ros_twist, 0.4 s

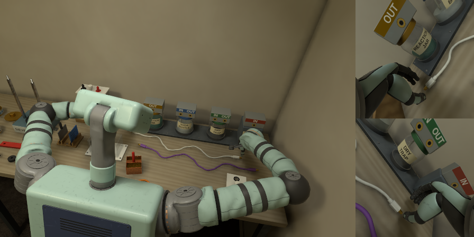R 600 -437 54, 6 -12 -99, 100 8 5, 30, tips 13 17 104, 20 60 105, 5 61 105. L 626 126 52, 7 11 -99, -98 17 -5, 30, tips 12 -18 104, 20 -61 105, 5 -61 105. Base. Camera -234 -238 850, 77 11 -62, 20 -98 7

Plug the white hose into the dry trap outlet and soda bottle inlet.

right_twist: {linear: {x: -0.005, y: 0.042, z: -0.037}, angular: {x: 0.00, y: 0.00, z: 0.00}}
right_gripper: {position: 0.027}
right_thumb: {thumb_x: 0.000, thumb_y: 0.005, thumb_z: 0.000}
right_index: {index_x: 0.000, index_y: -0.003, index_z: 0.000}
right_middle: {middle_x: 0.000, middle_y: -0.004, middle_z: 0.000}
left_twist: {linear: {x: 0.010, y: -0.053, z: -0.044}, angular: {x: -0.20, y: -0.26, z: -0.05}}
left_gripper: {position: 0.026}
left_thumb: {thumb_x: 0.002, thumb_y: -0.006, thumb_z: 0.000}
left_index: {index_x: 0.000, index_y: 0.005, index_z: 0.001}
left_middle: {middle_x: 0.000, middle_y: 0.003, middle_z: 0.001}
cmd_vel: {linear: {x: 0.000, y: 0.000}, angular: {z: 0.000}}
